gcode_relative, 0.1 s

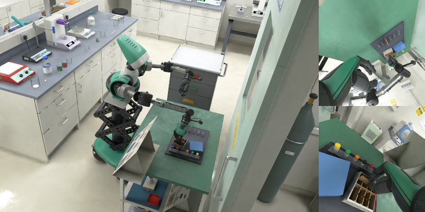R 599 -454 57, -8 -5 -100, -26 -96 6, 0, tips 14 41 124, 23 53 125, 6 54 125, -10 43 56, -22 41 51. L 546 -80 239, -5 -98 19, 9 18 98, 20, tips 15 -29 124, 24 -64 126, 7 -64 125, -10 -40 66, -22 -40 59. Base. Camera 675 -1906 1386, -14 80 -58, 97 23 9

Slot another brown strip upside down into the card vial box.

T1 M100 (thumb) -0.2 -5.5 1.0
T1 M100 (index) 0.5 3.4 0.9
T1 M100 (middle) 0.1 3.6 1.0
T2 G91 G1 X0.0 Y0.0 Z0.0 A0.0 B0.0 C0.0 S20.1
